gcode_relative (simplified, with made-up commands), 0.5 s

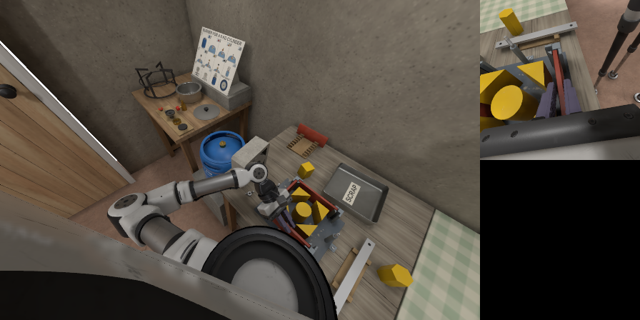R 447 -85 861, -39 -68 -62, -87 49 1, 14. Base. Camera 242 24 1434, 59 20 -79, 32 -95 0

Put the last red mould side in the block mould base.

G91 G1 X-0.8 Y0.0 Z50.1
